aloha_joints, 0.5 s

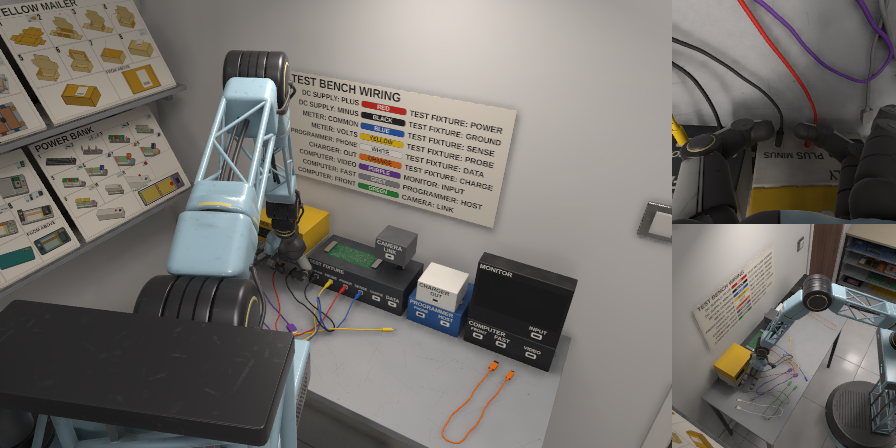R joints -6 64 0 90 3 15 -70, 824 80 35, 20 3 -98, 28 96 9, 23, tips 0 -24 158, 30 122 159, 0 22 160, -30 124 157. Torso joints 678. Base. Camera -403 -237 975, 85 12 -52, 15 -99 2
[-0.099, 1.114, 0.001, 1.563, 0.047, 0.260, -1.226, 0.15, 0.000, -0.024, 0.158, 0.030, 0.122, 0.159, 0.000, 0.022, 0.160, -0.030, 0.124, 0.157, 0.678, 0.000, 0.000, 0.000]

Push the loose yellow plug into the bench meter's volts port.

[-0.102, 1.093, 0.001, 1.584, 0.047, 0.259, -1.223, 0.15, 0.000, -0.024, 0.158, 0.030, 0.126, 0.156, 0.000, 0.023, 0.160, -0.030, 0.124, 0.157, 0.678, 0.000, 0.000, 0.000]
